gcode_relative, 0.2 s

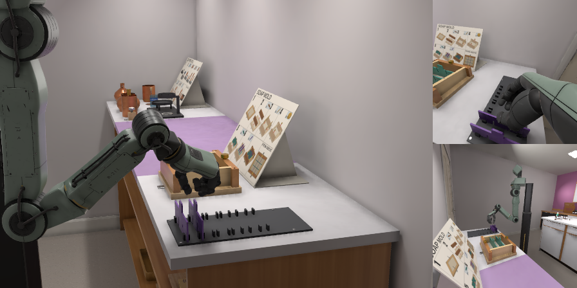R 298 308 118, -34 37 -87, 73 68 1, 13, tips 20 40 148, 31 72 150, 8 73 150, -13 48 79. Base. Camera 984 -833 559, -46 85 -24, 88 48 -1

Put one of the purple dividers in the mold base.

G91 G1 X0.1 Y0.0 Z-13.1 A0.0 B0.0 C0.0 S13.3
